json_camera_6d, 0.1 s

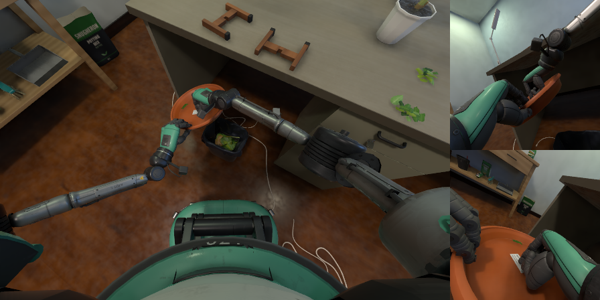R -122 -186 679, -28 28 92, -66 -75 2, 0, tips 21 44 81, 19 41 121, 7 44 75, -10 40 66, -22 39 60. L -150 -90 615, 37 -39 84, 1 91 42, 0, tips 17 -40 124, 22 -54 126, 6 -51 125, -11 -57 120, -27 -54 108. Base. Head -1 51. Camera 1093, 1 -34 -94
{"right": {"position": [-0.122, -0.186, 0.679], "rotation": [-0.692, 0.605, -0.395, -0.664, -0.747, 0.019], "gripper": 0.000, "thumb": [0.021, 0.044, 0.081], "index": [0.019, 0.041, 0.121], "middle": [0.007, 0.044, 0.075], "ring": [-0.010, 0.040, 0.066], "little": [-0.022, 0.039, 0.060]}, "left": {"position": [-0.150, -0.090, 0.615], "rotation": [0.928, 0.148, -0.342, 0.009, 0.909, 0.418], "gripper": 0.000, "thumb": [0.017, -0.040, 0.124], "index": [0.022, -0.054, 0.126], "middle": [0.006, -0.051, 0.125], "ring": [-0.011, -0.057, 0.120], "little": [-0.027, -0.054, 0.108]}, "base": [0.000, 0.000, 0.000], "head": [-0.024, 0.883]}

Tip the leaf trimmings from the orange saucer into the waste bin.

{"right": {"position": [-0.123, -0.187, 0.678], "rotation": [-0.670, 0.587, -0.454, -0.634, -0.771, -0.060], "gripper": 0.000, "thumb": [0.022, 0.044, 0.081], "index": [0.018, 0.039, 0.120], "middle": [0.007, 0.044, 0.075], "ring": [-0.010, 0.040, 0.067], "little": [-0.022, 0.039, 0.060]}, "left": {"position": [-0.148, -0.091, 0.611], "rotation": [0.955, 0.187, -0.229, -0.069, 0.895, 0.441], "gripper": 0.000, "thumb": [0.020, -0.078, 0.103], "index": [0.018, -0.027, 0.113], "middle": [0.005, -0.037, 0.116], "ring": [-0.011, -0.051, 0.117], "little": [-0.027, -0.053, 0.108]}, "base": [0.000, 0.000, 0.000], "head": [-0.024, 0.882]}
